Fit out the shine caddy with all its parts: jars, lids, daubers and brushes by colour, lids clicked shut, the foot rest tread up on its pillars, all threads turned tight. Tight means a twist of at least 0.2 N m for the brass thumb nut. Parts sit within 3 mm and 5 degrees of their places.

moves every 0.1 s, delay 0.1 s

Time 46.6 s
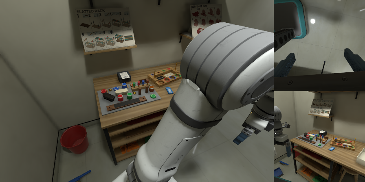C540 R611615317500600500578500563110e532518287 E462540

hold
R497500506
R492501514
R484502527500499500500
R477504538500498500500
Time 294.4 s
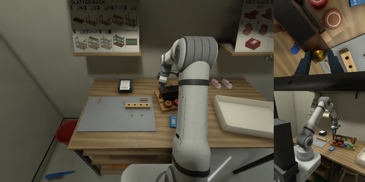C544 R546646408501600500476500403036e542539329 E500544

R500499500499441500500
R500500500499441500500
R500500500500441500500
R500500500500440500500
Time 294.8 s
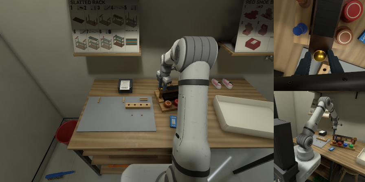C544 R546646408501600499555499416036e542539329 E500544

R500500500500440500500
R500499499499440500500
R501499499499441500500
R500500500500441500500
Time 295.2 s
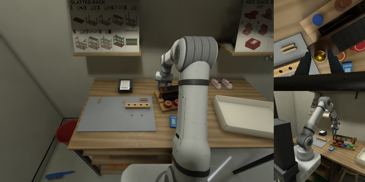C544 R546646408501600500599499484036e542539329 E500544

R500500500500441501500
R500500500500440500500
R500500500500441500500
R500500500500441500500
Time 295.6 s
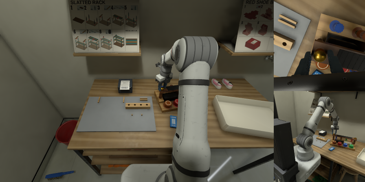C544 R546646408500600500578500562036e542539329 E500544

R500499500500441500500
R500499500500440500500
R500500500500440500500
R500500500500440500500
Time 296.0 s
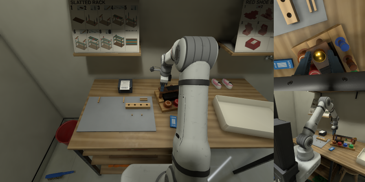C544 R546646408500600500508500600036e542539329 E500544

R500500500500441500500
R500499500500441500500
R500500500500441500500
R500500500500444500500
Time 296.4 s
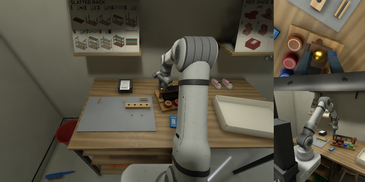C544 R546646408500600500432501573036e542539329 E500544

R500500499500463500500
hold
hold
R500500500500500500486
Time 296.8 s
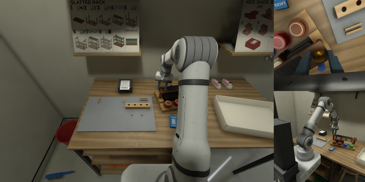C544 R546646408500600500404501528036e542539329 E500544

hold
hold
hold
hold
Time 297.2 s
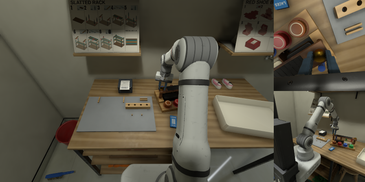C544 R546647408500600499404501528026e542539329 E500544

hold
R500499500500500500495
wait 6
R499498500500523500500
R499498500500546500500
R500498500500559500500
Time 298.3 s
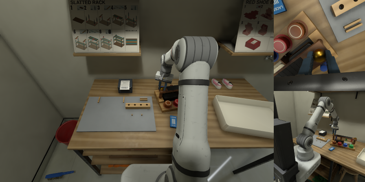C544 R546647408501600499411501546026e542539329 E500544

R500498500501560500500
R500498500501560500500
R500498500500560500500
R500499500500559500500
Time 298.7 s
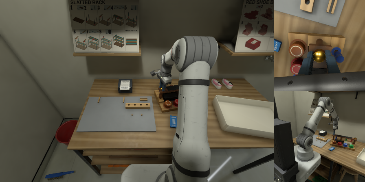C544 R546647408500600500474500597026e542539329 E500544

R500499500500559500500
R500499500500560500500
R500499500500560500500
R500499499500560500500
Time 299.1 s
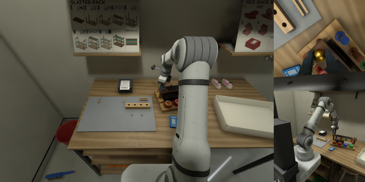C544 R546647408500600499554500584026e542539329 E500544

R500499499500559500500
R500499499500560500500
R500499499500560500500
R499499499500560500500
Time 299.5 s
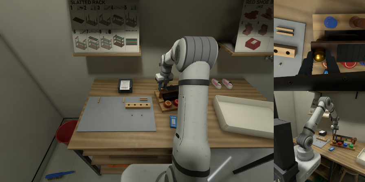C544 R546647408500600499598500517026e542539329 E500544

R499499499500559500500
R499499499500559500500
R499499499500560500500
R499499499500560500500
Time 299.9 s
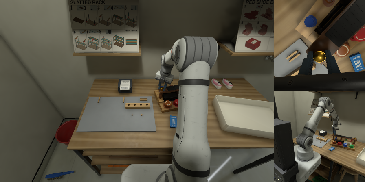C544 R546647408500600500580500440026e542539329 E500544

R499499499500559500500
R499499499500559500500
R499499500500560500500
R499499500500560500500
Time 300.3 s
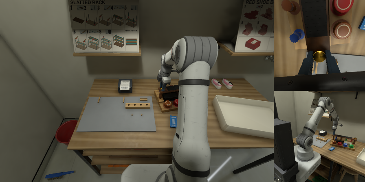C544 R546647408500600500509500400026e542539329 E500544

R499499500500560500500
R499499500500559500500
R499499500500559500500
R499499500500560500500
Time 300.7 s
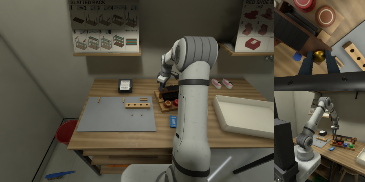C544 R546647408500600500433500426026e542539329 E500544

R499499500500556500510
R499499500500537500500
hold
hold
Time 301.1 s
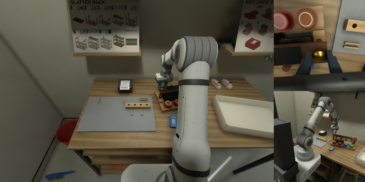C544 R546647408500600500402500480036e542539329 E500544

hold
hold
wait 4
R500500500500477500500
R500500500500454500500
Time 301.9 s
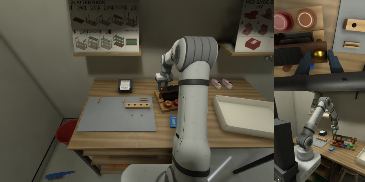C544 R546647408500600499402500479036e542539329 E500544

R500500500500442500500
R500500500500441500500
R500500499500441500500
R500500499500441500500
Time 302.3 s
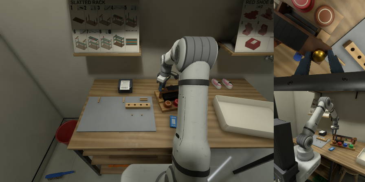C544 R546647408500600500447500415036e542539329 E500544

R500499500500440500500
R500499500500440500500
R500500500500441500500
R500500500500441500500
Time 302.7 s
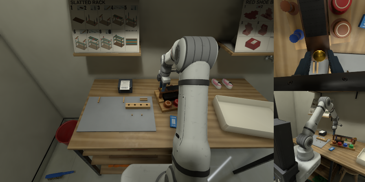C544 R546647408500600500526500404036e542539329 E500544

R500500500499440500500
R500500500499440500500
R500500500500441500500
R500499500500441500500
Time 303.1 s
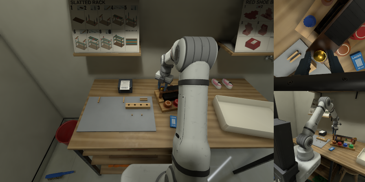C544 R546647408500600499589499454036e542539329 E500544

R500499499500441500500
R500500500500440500500
R500500500500440500500
R500500500500441500500
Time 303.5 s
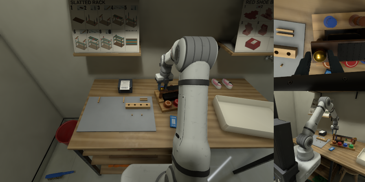C544 R546647408500600500594500534036e542539329 E500544

R500500499500441500500
R500500499500441500500
R501499500500440500500
R500499500500440500500
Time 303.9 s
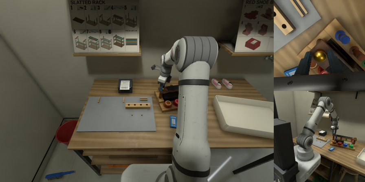C544 R546647408500600500539500592036e542539329 E500544

R500500500500440500500
R500500500500441500500
R500500500500441500500
R500500500500441500500
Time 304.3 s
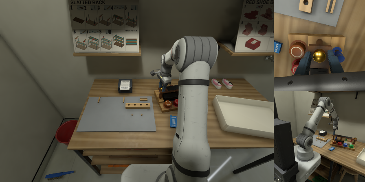C544 R546647408500600500458500591036e542539329 E500544

R500500500500440500500
R500499500500444500500
R500499500500464500500
R500499500500485500500
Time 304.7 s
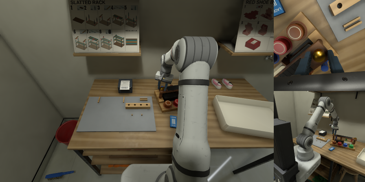C544 R546647408500600499406501534036e542539329 E500544

R500500500
R500500500500500500486
hold
hold
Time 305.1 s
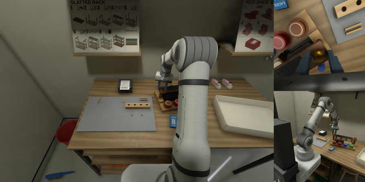C544 R546647408500600499404501529032e542539329 E500544

hold
hold
R499500500500500500494
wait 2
R499500500500523500500
R499500500500546500500
R499500500500559500500
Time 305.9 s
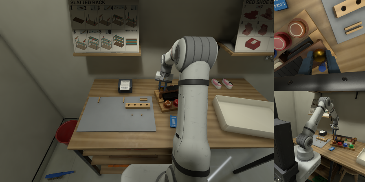C544 R546647408500600499407501538027e542539329 E500544

R499500500500557500500
R500500500500545499500
R500500500500531499500
R500500500500522500500
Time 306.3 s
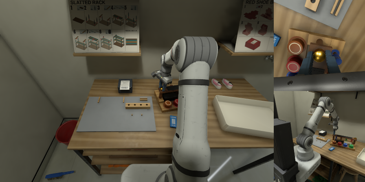C544 R546647408500600499457501590027e542539329 E500544

R500500499500520500500
R500500499500520500500
R500500499500522500500
R500500499500535500500
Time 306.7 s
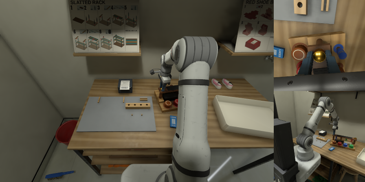C544 R546647408501600499486501599027e542539329 E500544

R500500499500549500500
R500500499500557500500
R500500499500559500500
R500500499500560500500
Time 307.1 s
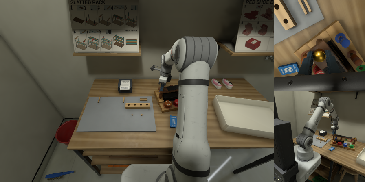C544 R546647408500600499544501590027e542539329 E500544

R499500499500560500500
R499500499500560499500
R499500499500560499500
R499500499500559500500
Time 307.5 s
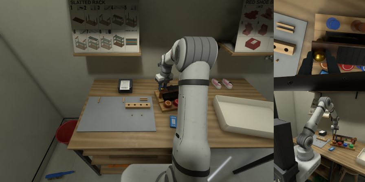C544 R546647408500600499596500527027e542539329 E500544

R499500499501559500500
R499500499501559500500
R499500499500560500500
R499500499500560500500
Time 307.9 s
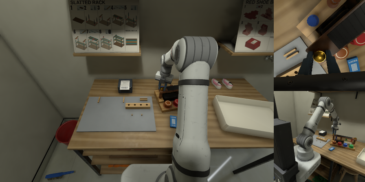C544 R546647408501600500586499448027e542539329 E500544

R499500499500557500500
R499500499500544500500
R499500499500530501500
R499500499500522501500
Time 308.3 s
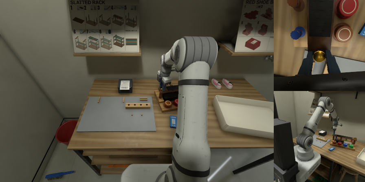C544 R546647408501600500527499404027e542539329 E500544

R499500499500520500500
R499500499500520500500
R499500499500522500500
R499500499500534500500
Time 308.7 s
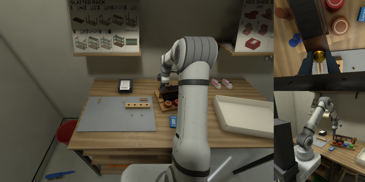C544 R546647408501600499497500400027e542539329 E500544

R499500500500549500500
R499500500501557500500
R499500500501559500500
R499500500501559500500
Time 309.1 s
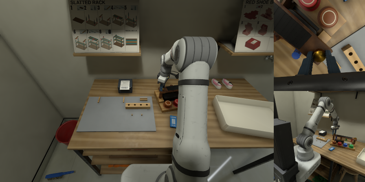C544 R546647408501600499441500419027e542539330 E500544

R499500500500556500510
R499500500500537500509
hold
R499500500501503500500
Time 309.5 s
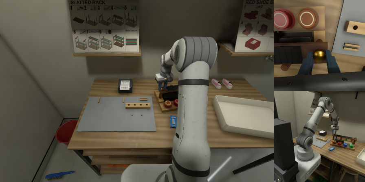C544 R546647408501600499403500478028e542539330 E500544

hold
hold
hold
hold
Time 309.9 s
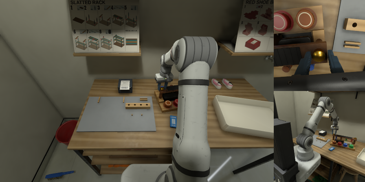C544 R545647408501600500402501480036e542539329 E500544

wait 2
R501500499500477500500
R501500499500454500500
R500499500499441500500
R499499500499441500500
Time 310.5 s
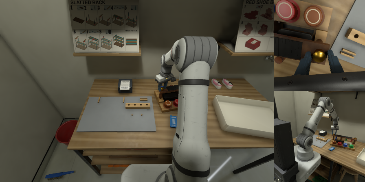C544 R546647408501600500417500444036e542539329 E500544

R500500500500440500500
R500500500500440500500
R500500500500441500500
R500500500500441500500
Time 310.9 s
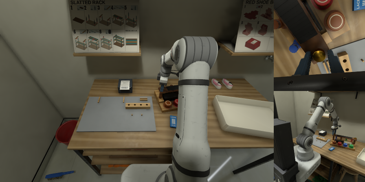C544 R546647408501600500486500401036e542539329 E500544

R500500500500441500500
R500499499499440500500
R500500500499440500500
R500500500500440500500
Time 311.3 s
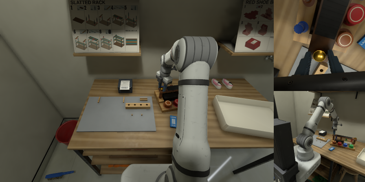C544 R546647408501600499563499423036e542539329 E500544

R500500500500441500500
R500499499500441500500
R500500500499441500500
R501500500500440500500
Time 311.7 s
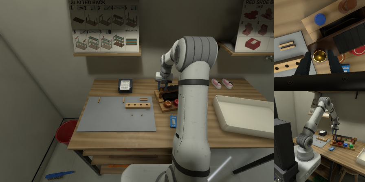C544 R546647408500600500600500494036e542539329 E500544

R500500500500440500500
R500499500500441500500
R500499500500441500500
R500500500500441500500
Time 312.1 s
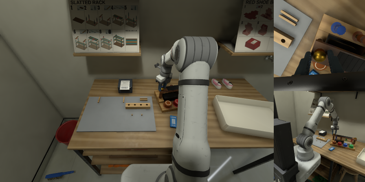C544 R546647408500600500572500569036e542539329 E500544

R500500499500440500500
R500500499500440500500
R500500500500441500500
R500499500500445500500
